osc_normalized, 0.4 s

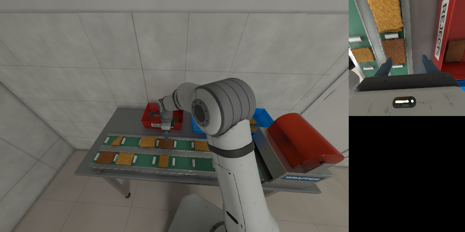R 372 453 104, 0 0 -100, 90 43 0, 82. Base. Head 29 44. Camera -5 190 686, 63 36 -69, 49 -87 0

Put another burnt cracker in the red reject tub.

[-0.202, -0.063, -0.074, 0.000, 0.000, 0.000, -0.50, 0.000, 0.000, 0.000, 0.000, 0.000]
